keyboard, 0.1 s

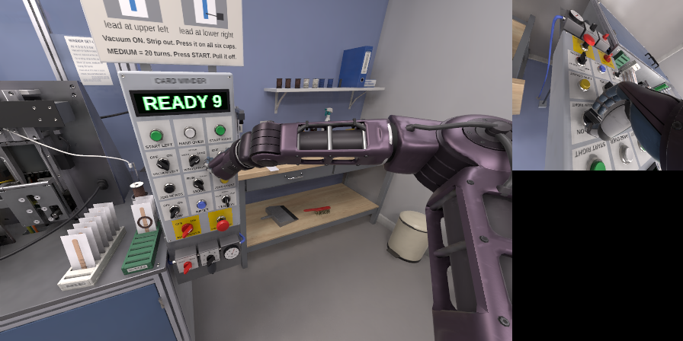R -88 181 449, -36 0 93, -58 78 -22, 26, tips 13 20 104, 18 60 105, 3 58 105, -11 59 103, -24 58 92. Base. Head -20 26. Camera 497, 0 44 90, 100 0 0

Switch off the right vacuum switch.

> d4 s9 x1
